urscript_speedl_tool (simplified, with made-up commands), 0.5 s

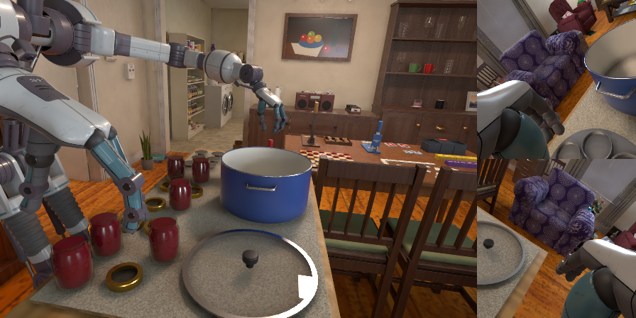R -191 178 319, 0 100 0, 99 0 -15, 119, tips 21 -14 152, 34 130 154, 9 130 155. L 146 248 1187, 6 100 -5, -77 8 63, 40, tips 21 -27 153, 34 -87 155, 9 -88 154. Base. Camera 442, 1 32 95, 100 -4 0

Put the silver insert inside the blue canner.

right: speedl(in_tool([0.000, 0.000, 0.000, 0.00, 0.00, 0.00]), a=5)
right: rq_move(0)
right: set_thumb([0.000, 0.000, 0.000])
right: set_index([0.000, 0.000, 0.000])
right: set_middle([0.000, 0.000, 0.000])
left: speedl(in_tool([-0.016, 0.011, 0.007, 0.00, 0.00, 0.01]), a=5)
left: rq_move(180)
left: set_thumb([0.000, -0.002, 0.001])
left: set_index([0.000, -0.001, 0.000])
left: set_middle([-0.001, 0.001, 0.001])
set_base([0.000, 0.000, 0.000])
